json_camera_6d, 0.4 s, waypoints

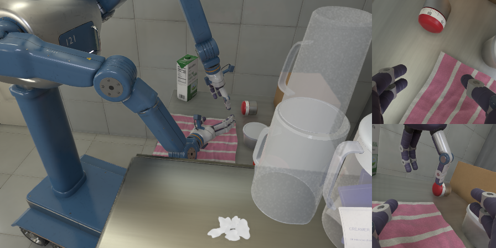R 117 -15 1054, 54 -47 69, 80 3 -61, 108, tips 0 -63 145, 12 62 147, -12 62 147. L 148 -97 1130, 32 70 64, 34 55 -76, 80, tips 0 49 146, 12 -48 147, -12 -48 147. Camera 717, 1 -79 -61
{"right": {"position": [0.117, -0.015, 1.054], "rotation": [-0.268, -0.881, -0.390, 0.795, 0.026, -0.605], "gripper": 0.108, "thumb": [0.000, -0.063, 0.145], "index": [0.012, 0.062, 0.147], "middle": [-0.012, 0.062, 0.147]}, "left": {"position": [0.148, -0.097, 1.130], "rotation": [0.884, -0.463, 0.064, 0.342, 0.548, -0.763], "gripper": 0.080, "thumb": [0.000, 0.049, 0.146], "index": [0.012, -0.048, 0.147], "middle": [-0.012, -0.048, 0.147]}}

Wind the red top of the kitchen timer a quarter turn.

{"right": {"position": [0.121, -0.014, 1.047], "rotation": [-0.591, -0.800, -0.099, 0.566, -0.324, -0.758], "gripper": 0.108, "thumb": [0.000, -0.063, 0.145], "index": [0.012, 0.062, 0.147], "middle": [-0.012, 0.062, 0.147]}, "left": {"position": [0.203, -0.097, 1.175], "rotation": [0.772, -0.511, -0.378, 0.025, 0.619, -0.785], "gripper": 0.106, "thumb": [0.000, 0.062, 0.146], "index": [0.012, -0.061, 0.147], "middle": [-0.012, -0.061, 0.147]}}
